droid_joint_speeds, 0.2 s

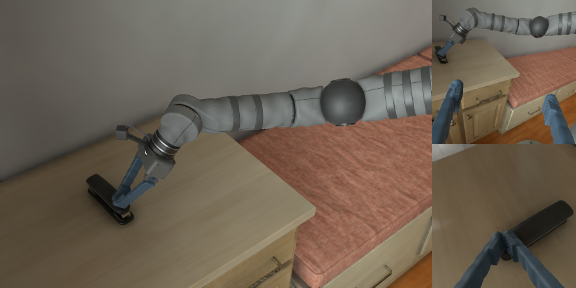R joints 65 3 -53 42 -144 62 -27, 809 9 882, 52 38 -77, 61 -79 2, 0. L joints -13 38 42 135 -99 105 -73, 337 273 1078, 35 -87 -35, -93 -37 -1, 124. Camera 345 633 1668, 27 -72 -64, -94 -33 -2

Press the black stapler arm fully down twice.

[0.20, 0.07, -0.05, 0.14, 0.03, 0.28, 0.03, 0.68, -0.01, 0.00, 0.01, 0.01, 0.00, 0.00, 0.00, 0.00]
